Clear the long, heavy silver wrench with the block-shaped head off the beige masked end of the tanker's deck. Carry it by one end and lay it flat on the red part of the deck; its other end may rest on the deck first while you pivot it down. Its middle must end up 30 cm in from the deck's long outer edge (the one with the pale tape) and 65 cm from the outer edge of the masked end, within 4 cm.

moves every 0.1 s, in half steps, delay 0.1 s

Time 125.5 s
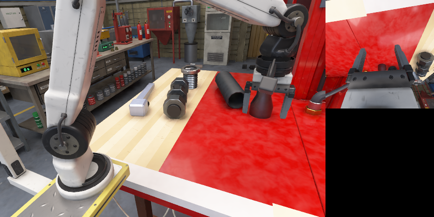C528 R555559345500600500409500541068

hold
R488500517
R471500542
R451500574501498499500
R435502597503496500500
R425502610503496500500
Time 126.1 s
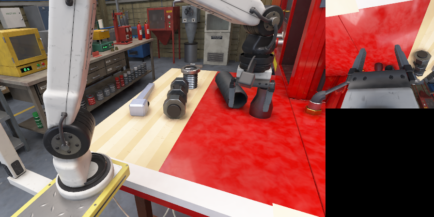C528 R546559359501600501408500540068

R422504615503496500500
R422504615503496500500
R422506615503494500500
R424508617503494500500
R424508617506494500500
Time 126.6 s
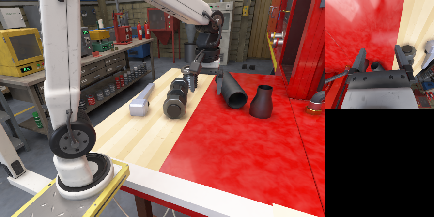C528 R525560390501600503406500535068

R424510617506494500500
R424512617504494499500
R425514618504494499500
R425514618506494500500
R425518618504494502500
